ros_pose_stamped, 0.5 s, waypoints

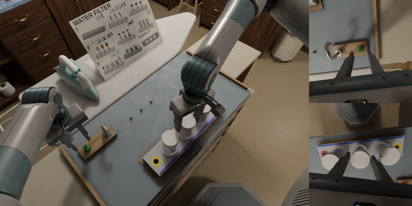R 462 -4 126, 0 0 -100, 26 97 0, 68. L 688 305 101, 0 0 -100, 0 100 0, 43. Base. Camera 304 285 738, 41 -37 -83, -70 -71 -3
right_pose: {position: {x: 0.4617, y: -0.0042, z: 0.1256}, orientation: {x: 0.131, y: 0.991, z: 0.001, w: 0.001}}
right_gripper: {position: 0.0683}
left_pose: {position: {x: 0.6876, y: 0.3052, z: 0.1010}, orientation: {x: 0.001, y: 1.000, z: -0.001, w: 0.001}}
left_gripper: {position: 0.0427}
base: {forward: 0.0000, left: 0.0000, turn_left: 0.000}

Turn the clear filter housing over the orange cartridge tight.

right_pose: {position: {x: 0.4610, y: -0.0045, z: 0.1258}, orientation: {x: -0.161, y: 0.987, z: 0.000, w: 0.000}}
right_gripper: {position: 0.0559}
left_pose: {position: {x: 0.6876, y: 0.3049, z: 0.1014}, orientation: {x: 0.001, y: 1.000, z: -0.001, w: 0.001}}
base: {forward: 0.0001, left: -0.0001, turn_left: 0.000}
